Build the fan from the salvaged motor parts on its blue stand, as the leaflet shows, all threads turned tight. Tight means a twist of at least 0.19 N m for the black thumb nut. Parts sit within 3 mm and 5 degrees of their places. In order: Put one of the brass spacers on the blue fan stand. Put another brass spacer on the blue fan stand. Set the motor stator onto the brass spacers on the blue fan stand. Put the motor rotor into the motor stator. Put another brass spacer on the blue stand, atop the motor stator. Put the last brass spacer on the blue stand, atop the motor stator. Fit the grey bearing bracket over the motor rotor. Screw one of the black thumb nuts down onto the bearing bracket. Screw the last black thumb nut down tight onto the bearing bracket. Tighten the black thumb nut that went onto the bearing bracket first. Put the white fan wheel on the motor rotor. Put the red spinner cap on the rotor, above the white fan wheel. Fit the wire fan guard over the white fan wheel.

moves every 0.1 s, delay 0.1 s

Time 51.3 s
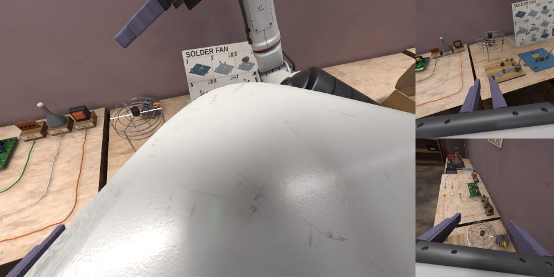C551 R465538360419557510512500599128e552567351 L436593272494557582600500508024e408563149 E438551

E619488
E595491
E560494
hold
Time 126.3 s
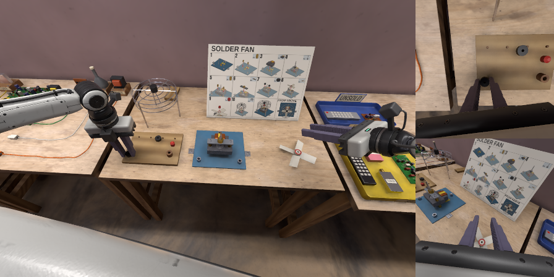C551 R583609347456557569585500553032e622577226 L425636339500600500600500508025e378551284 E513551

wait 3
L500488500
L500475500500499500500
L500463500500494500500
L501455500500490500500
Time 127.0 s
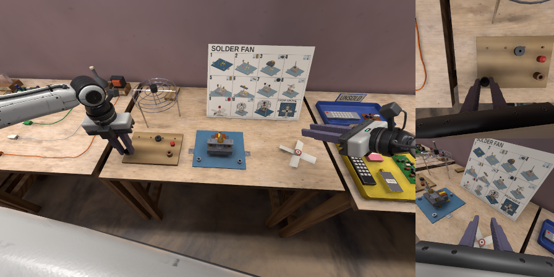C551 R583609347456557569585500553032e622577226 L425629339500600500600500510025e376548283 E513551

L504449501499487500500e499486502
L509449501499485500500e502486506
L523458501499484500500
L537470502500483501500
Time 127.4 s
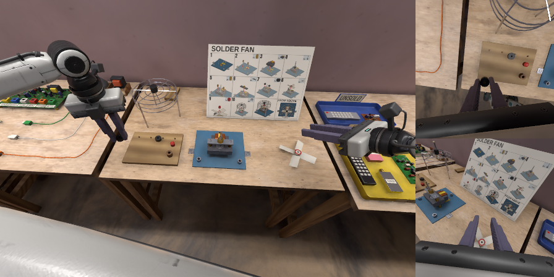C551 R583609347456557569585500553032e622577226 L428608340500600500595500530025e378543286 E513551

L548482503500483501500
L553491503500483500500
L555497503500484499500
L556499503500485499500
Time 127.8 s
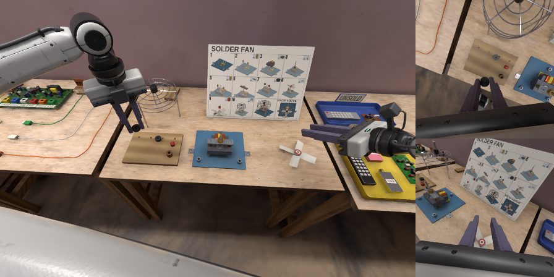C551 R583609347456557569585500553032e622577226 L446601340499600500586501551025e387544296 E513551

L556500503500486500500e540500528
L555500503500486500500e542500525
L555500503500486500500e545502522
L555500502501486499500
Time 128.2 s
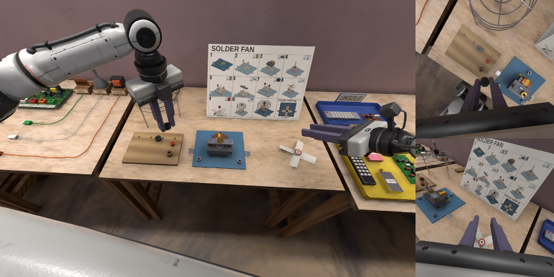C551 R583609347456557569585500553032e622577226 L470600342499600499573501568025e405545309 E513551

L556500503501486499500
L556500503500486499500
L555501503500485500500
L554503503501484500500
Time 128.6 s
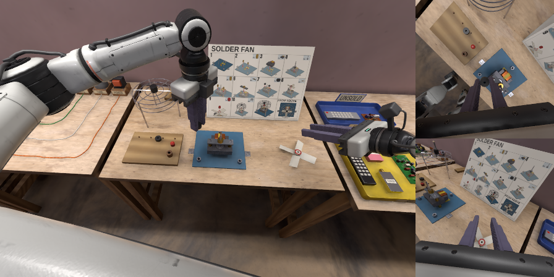C551 R583609347456557569585500553032e622577226 L495601343500600499557501582025e426546316 E513551

L551507503501485499500
L544513502501486499500
R500500500 L527523501501488500500
L511531501501491500500e509511497
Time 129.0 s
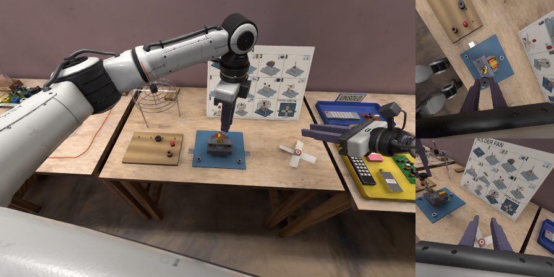C551 R583609347456557569585500553032e622577226 L518605344499600499534501594025e450548316 E513551

L502527501501495499500
L500519501500498499500
L500509500
hold
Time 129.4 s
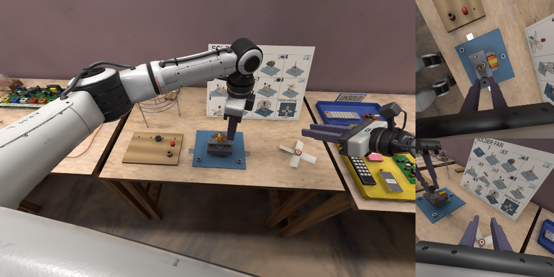C551 R583609347456557569585500553032e623577226 L520615345500600500528500596025e451551315 E513551

L499500500
hold
hold
hold
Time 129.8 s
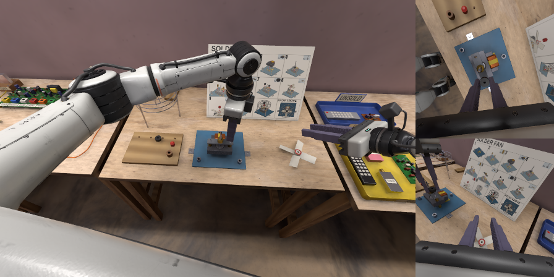C551 R583609347456557569585500553032e622577226 L519615345500600499528501596025e450552315 E513551

L501504500
L502507499
L501508499
L500507500
L500507500
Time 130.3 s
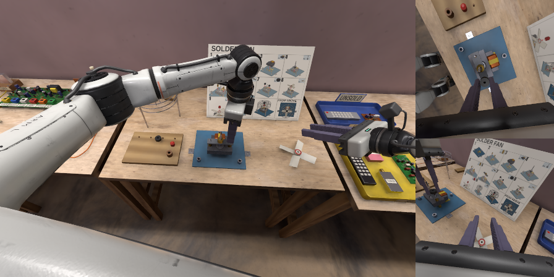C551 R583609347456557569585500553032e622577226 L520618344500600499528501596025e451553315 E513551

L500507500
L500505500
hold
hold
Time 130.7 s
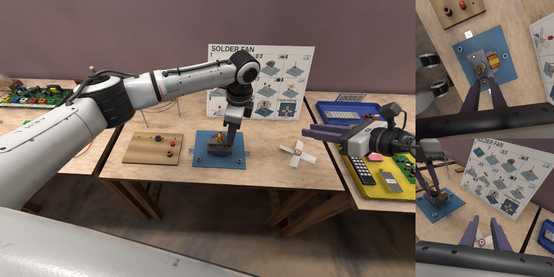C551 R583609347456557569585500553032e622577226 L520620344500600499528501596025e451554315 E513551

L500501500501521500500
L500501500501543500500
L500501500500551500500
L500501501500551500500
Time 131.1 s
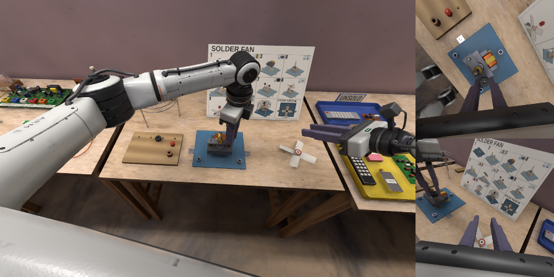C551 R583609347456557569585500553032e622577226 L520620344500600500564500577025e451553315 E513551

L500501501500551499500e499494502
L500501501500551499500
L501501501500551500500
L501501501501551500500
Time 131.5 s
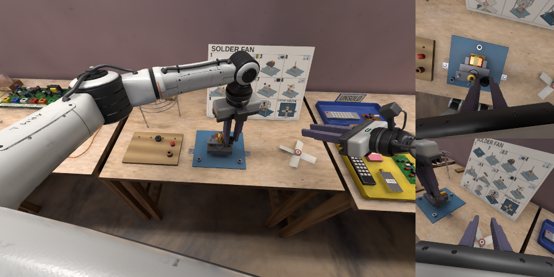C551 R583609347456557569585500553032e622577226 L520620344500600499599500511025e451551316 E513551

L501501501501551499500
L501501501500551499500
L502501501500551499500e499494501
L502501501500548499500
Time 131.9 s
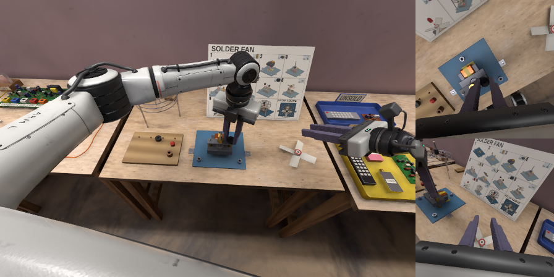C551 R583609347456557569585500553032e623577226 L519620344500600500585500447025e450551316 E513551

L502501501500530499500
L502501501501511499500
hold
hold
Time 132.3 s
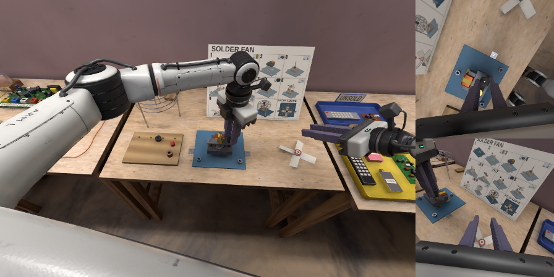C551 R583609347456557569585500553032e623577226 L519620344500600500552500415024e450549316 E513551

L502501501500499500510
L502501501500499500505
hold
hold
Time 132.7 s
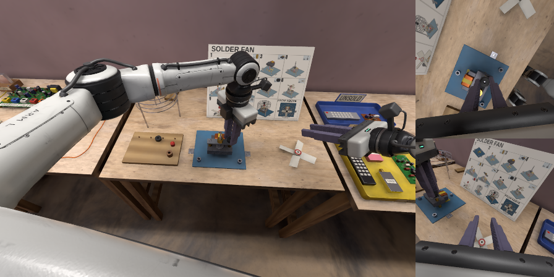C551 R583609347456557569585500553032e622577226 L519620344500600500552500415024e450549316 E513551

hold
L501500500
L500498499
L500492500
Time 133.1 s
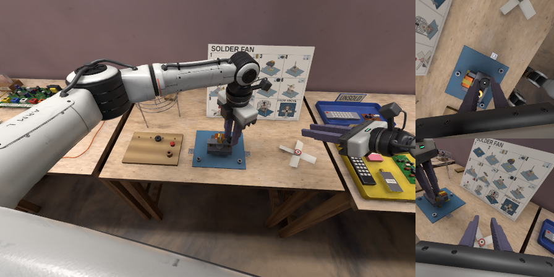C551 R583609347456557569585500553032e622577226 L520621344500600500553500415029e450549316 E513551

L500486500500497500500
L500489500500478500500
L499496500500457500500
L499500500500448500500
